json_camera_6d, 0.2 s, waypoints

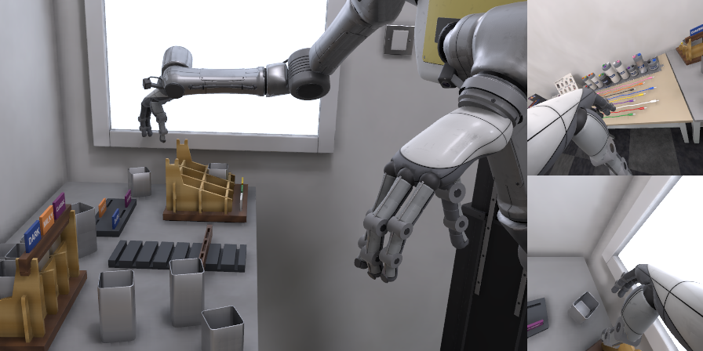R -308 -115 1526, -3 95 30, -62 -26 74, 67, tips 12 9 134, 26 92 135, 7 93 135, -11 43 71. L 155 72 556, -3 95 31, 85 -14 51, 104, tips 9 10 133, 25 -112 135, 6 -113 135, -11 -113 131. Base. Camera 560, 4 -95 -31
{"right": {"position": [-0.308, -0.115, 1.526], "rotation": [-0.784, 0.162, -0.599, -0.620, -0.256, 0.742], "gripper": 0.067, "thumb": [0.012, 0.009, 0.134], "index": [0.026, 0.092, 0.135], "middle": [0.007, 0.093, 0.135], "ring": [-0.011, 0.043, 0.071]}, "left": {"position": [0.155, 0.072, 0.556], "rotation": [-0.531, -0.282, 0.799, 0.846, -0.139, 0.514], "gripper": 0.104, "thumb": [0.009, 0.010, 0.133], "index": [0.025, -0.112, 0.135], "middle": [0.006, -0.113, 0.135], "ring": [-0.011, -0.113, 0.131]}, "base": [0.000, 0.000, 0.000]}

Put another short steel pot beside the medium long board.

{"right": {"position": [-0.338, -0.092, 1.534], "rotation": [-0.863, 0.129, -0.489, -0.504, -0.283, 0.816], "gripper": 0.068, "thumb": [0.012, 0.009, 0.134], "index": [0.026, 0.092, 0.135], "middle": [0.007, 0.093, 0.135], "ring": [-0.011, 0.044, 0.071]}, "left": {"position": [0.155, 0.073, 0.556], "rotation": [-0.531, -0.282, 0.799, 0.847, -0.140, 0.514], "gripper": 0.104, "thumb": [0.009, 0.010, 0.133], "index": [0.025, -0.112, 0.135], "middle": [0.006, -0.113, 0.135], "ring": [-0.011, -0.113, 0.131]}, "base": [0.000, 0.000, 0.000]}
